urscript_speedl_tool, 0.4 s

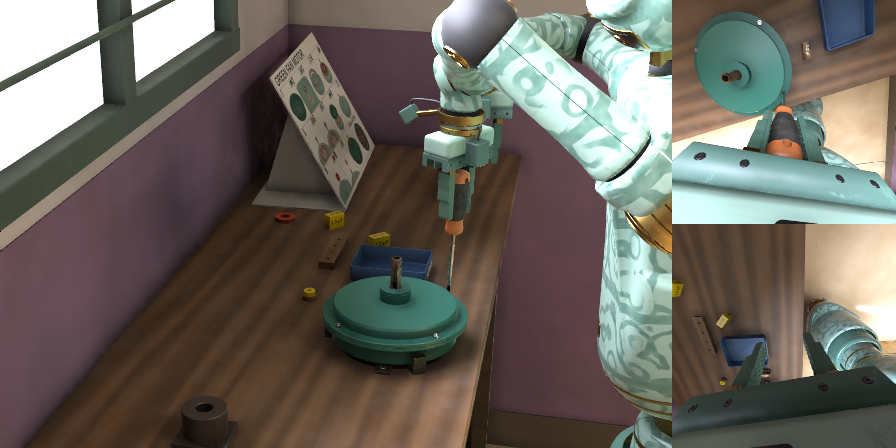R 251 610 1856, 0 100 0, 100 0 -4, 52. L 186 603 1580, -1 100 -1, 70 2 72, 31. Base. Camera 801, 0 37 93, 100 -1 0

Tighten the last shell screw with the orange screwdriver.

speedl(in_tool([0.000, 0.000, 0.000, 0.00, 0.00, 0.00]), a=5) # right
rq_move(134) # right
speedl(in_tool([-0.003, -0.001, 0.000, 0.01, 0.01, 2.17]), a=5) # left
rq_move(203) # left
set_base([0.000, 0.000, 0.000])
